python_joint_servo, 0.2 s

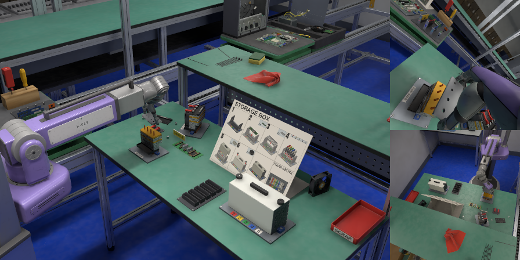R joints 17 93 99 36 -82 -85, 659 -72 190, 10 -6 -99, 43 90 -1, 93, tips 15 -9 122, 21 101 120, 4 103 123, -14 117 114, -32 109 93. Torso joints 662. Base. Camera -689 -1171 1165, 72 46 -52, 54 -84 0
arm.servo_j([0.294, 1.624, 0.099, 0.622, -1.431, -1.490])
arm.gripper.move(0.093)
arm.move_thumb(0.015, -0.009, 0.122)
arm.move_index(0.021, 0.101, 0.120)
arm.move_middle(0.004, 0.103, 0.123)
arm.move_ring(-0.014, 0.117, 0.114)
arm.move_little(-0.032, 0.109, 0.093)
torso.move(0.662)
base.move(0.000, 0.000, 0.000)

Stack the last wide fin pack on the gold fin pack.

arm.servo_j([0.281, 1.603, 0.111, 0.639, -1.475, -1.581])
arm.gripper.move(0.081)
arm.move_thumb(0.015, 0.000, 0.124)
arm.move_index(0.021, 0.096, 0.121)
arm.move_middle(0.004, 0.101, 0.123)
